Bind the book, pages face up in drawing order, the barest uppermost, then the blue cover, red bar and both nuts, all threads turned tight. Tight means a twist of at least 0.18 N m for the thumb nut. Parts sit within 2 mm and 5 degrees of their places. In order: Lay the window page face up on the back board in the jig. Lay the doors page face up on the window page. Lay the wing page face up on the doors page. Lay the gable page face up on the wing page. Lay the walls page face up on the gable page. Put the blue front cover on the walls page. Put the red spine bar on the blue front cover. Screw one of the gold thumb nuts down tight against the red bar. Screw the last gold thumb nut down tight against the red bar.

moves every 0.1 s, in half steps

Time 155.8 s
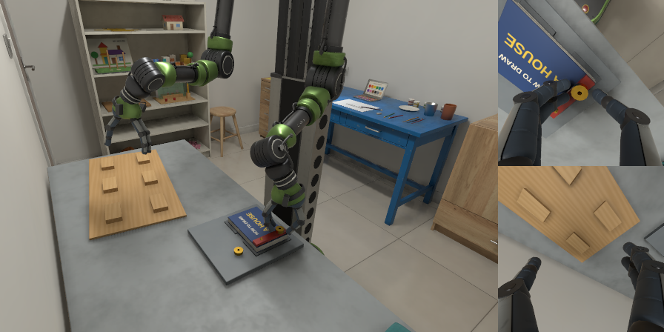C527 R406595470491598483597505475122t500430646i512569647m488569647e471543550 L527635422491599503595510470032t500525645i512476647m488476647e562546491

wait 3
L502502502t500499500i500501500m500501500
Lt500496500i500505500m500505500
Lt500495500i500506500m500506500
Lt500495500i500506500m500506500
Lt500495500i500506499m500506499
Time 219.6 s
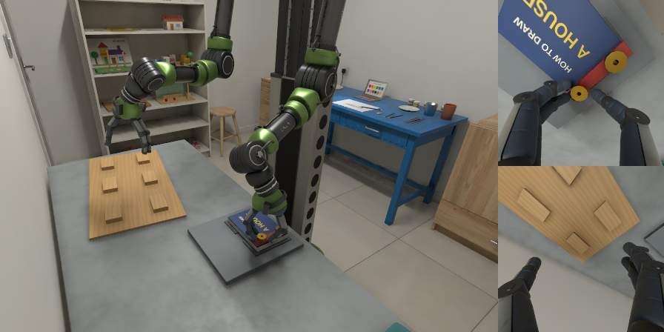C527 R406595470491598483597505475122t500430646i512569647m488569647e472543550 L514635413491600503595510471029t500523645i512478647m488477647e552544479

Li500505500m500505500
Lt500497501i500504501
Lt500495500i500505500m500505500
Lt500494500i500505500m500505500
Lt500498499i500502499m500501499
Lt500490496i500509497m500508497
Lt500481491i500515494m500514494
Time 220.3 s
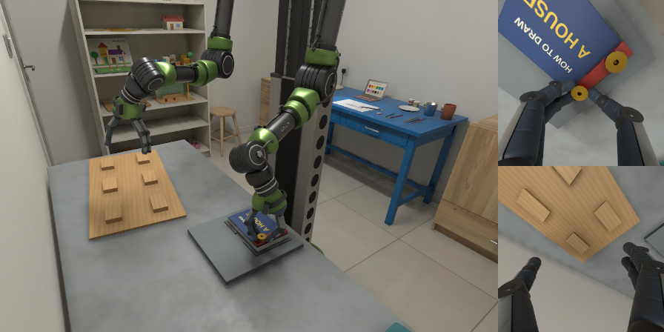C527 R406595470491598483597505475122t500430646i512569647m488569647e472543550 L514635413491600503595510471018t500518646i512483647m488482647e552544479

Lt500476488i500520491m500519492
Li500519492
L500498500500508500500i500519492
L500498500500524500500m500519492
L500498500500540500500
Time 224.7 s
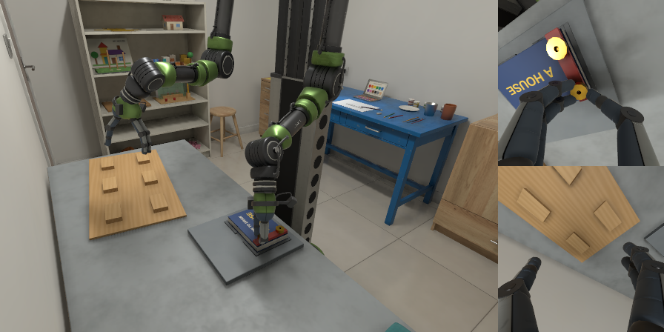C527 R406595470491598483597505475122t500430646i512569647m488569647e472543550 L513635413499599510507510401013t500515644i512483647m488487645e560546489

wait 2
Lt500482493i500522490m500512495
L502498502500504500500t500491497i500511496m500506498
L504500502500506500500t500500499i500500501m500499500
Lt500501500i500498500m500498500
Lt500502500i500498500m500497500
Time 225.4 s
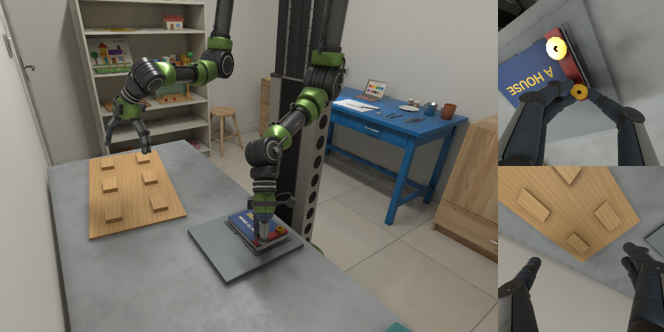C527 R406595470491598483597505475122t500430646i512569647m488569647e472543550 L513635413499599510506510401017t500518644i512481648m488486646e560546489

Lt500503500i500497499m500497500
L504498502500502500500
L504498502m500498500
Lt500499500
L502488502t500509501i500491500m500488500
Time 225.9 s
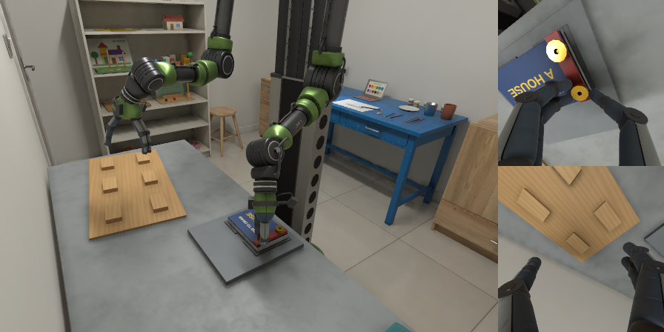C527 R406595470491598483597505475122t500430646i512569647m488569647e472543550 L513635413499599510504510401023t500520644i512478647m488482646e560546490

L502472502t500518501i500483500m500477500
L504444504i500485500
L508418508t500512500m500488500
L517398513t500505500m500497500
L527386519
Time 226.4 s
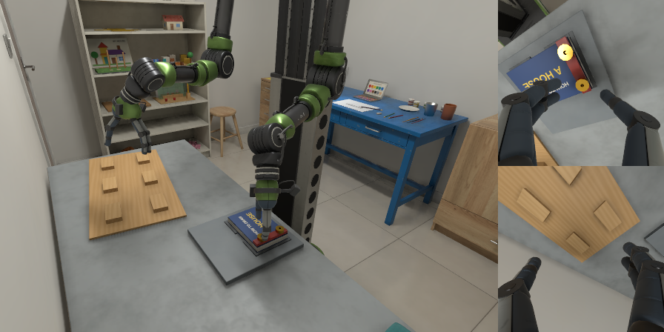C527 R406595470491598483597505475122t500430646i512569647m488569647e471543550 L514624413499600510504510401059t500538645i512463647m488461646e563546494

L531396523
L531414523
L523442517
hold
hold
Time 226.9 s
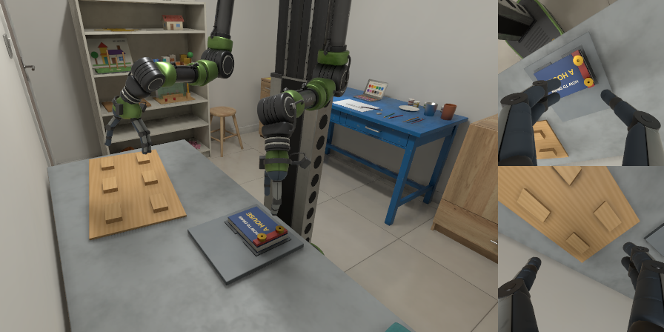C527 R406595470491598483597505475122t500430646i512569647m488569647e471543550 L519608417499600510504510401060t500539645i512462647m488461646e568546500

hold
hold
hold
hold
hold
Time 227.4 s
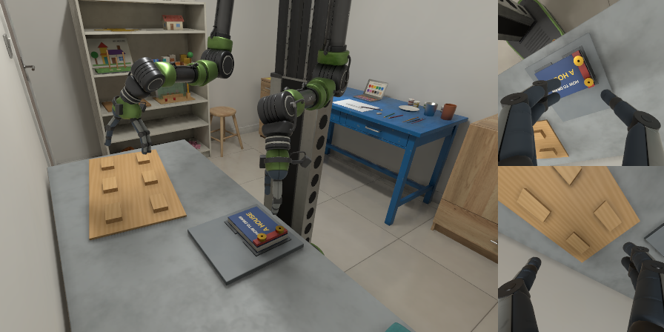C527 R406595470491598483597505475122t500430646i512569647m488569647e471543550 L519608417499599510504510401060t500539645i512462647m488461646e568546500

hold
hold
hold
hold
hold
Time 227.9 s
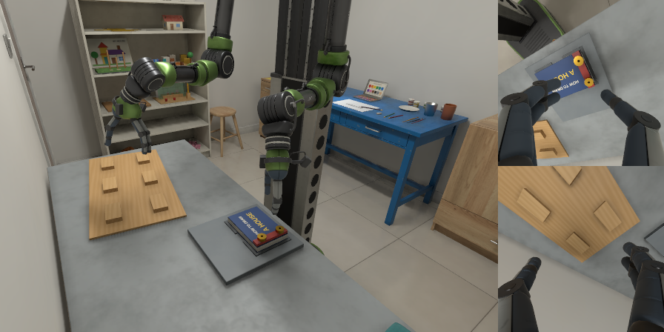C527 R406595470491598483597505475122t500430646i512569647m488569647e471543550 L519608417499599510504510401060t500539645i512462647m488461646e568546500

done
